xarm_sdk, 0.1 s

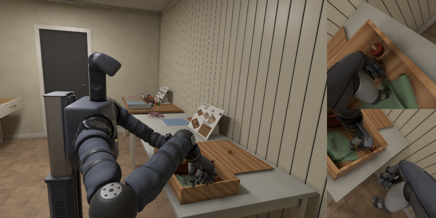R 455 -232 183, 0 0 -100, 86 51 0, 29, tips 15 25 124, 21 69 125, 5 69 125, -12 69 121, -28 71 109. L 559 -34 34, -3 0 -100, -100 -1 3, 30, tips 15 -24 125, 21 -69 125, 4 -69 126, -13 -70 122, -28 -72 109. Base. Camera 223 -880 605, 13 97 -21, 99 -13 4
right.set_servo_cartesian([455.2, -232.3, 182.5, -179.9, -0.3, 120.7])
right.set_gripper_position(253)
right.move_thumb(14.9, 25.2, 124.2)
right.move_index(21.0, 68.6, 125.1)
right.move_middle(4.5, 69.0, 125.5)
right.move_ring(-12.4, 69.3, 121.5)
right.move_little(-27.8, 71.0, 108.8)
left.set_servo_cartesian([559.3, -34.0, 33.8, 178.4, 0.2, -89.2])
left.set_gripper_position(266)
left.move_thumb(15.0, -24.4, 124.6)
left.move_index(21.0, -69.4, 125.2)
left.move_middle(4.0, -69.4, 125.5)
left.move_ring(-12.9, -69.6, 122.0)
left.move_little(-27.7, -71.7, 109.2)
base.move(0.0, 0.0, 0.0)

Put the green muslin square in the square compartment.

right.set_servo_cartesian([455.2, -232.2, 182.5, -179.9, -0.3, 120.7])
right.move_thumb(15.0, 24.8, 124.3)
right.move_index(21.0, 69.2, 125.1)
right.move_middle(4.5, 68.9, 125.5)
right.move_ring(-13.0, 69.5, 121.9)
right.move_little(-27.7, 71.1, 108.8)
left.set_servo_cartesian([559.5, -34.2, 25.6, 178.4, 0.1, -89.2])
left.move_thumb(15.1, -24.3, 124.6)
left.move_index(21.0, -69.5, 125.1)
left.move_middle(4.1, -69.4, 125.5)
left.move_ring(-12.9, -69.8, 122.1)
left.move_little(-27.6, -71.9, 109.2)
base.move(0.1, 0.0, 0.0)
